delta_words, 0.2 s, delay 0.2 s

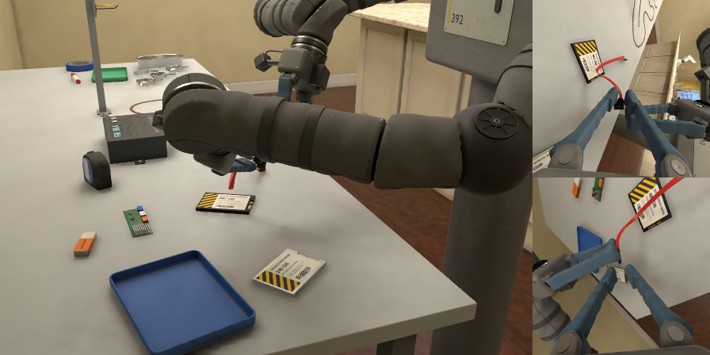R 21 302 823, -29 82 -50, 41 58 71, 18. L -29 315 824, 22 53 82, 42 -81 41, 13. Camera 439, 0 40 92, 100 0 0

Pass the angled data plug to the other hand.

R left 5 down 7 near 3 tipaway 0 L right 0 close 5
